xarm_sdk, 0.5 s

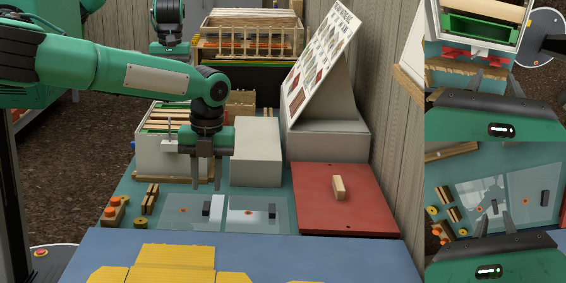R 557 -379 851, -1 1 -100, 100 -1 -1, 34. L 414 97 925, 1 0 -100, -100 0 -1, 55. Base. Camera 652 -1400 1344, -8 93 -36, 100 8 0
right.set_servo_cartesian([557.0, -378.9, 850.7, -179.4, -0.4, 89.5])
right.set_gripper_position(261)
left.set_servo_cartesian([414.4, 97.4, 924.9, -179.7, -0.2, -89.7])
left.set_gripper_position(428)
base.move(0.0, 0.0, 0.0)

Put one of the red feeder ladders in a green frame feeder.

right.set_servo_cartesian([556.5, -379.0, 851.4, -179.4, -0.3, 89.5])
left.set_servo_cartesian([413.0, 97.1, 900.7, -179.6, -0.1, -89.7])
base.move(0.0, -0.1, 0.0)
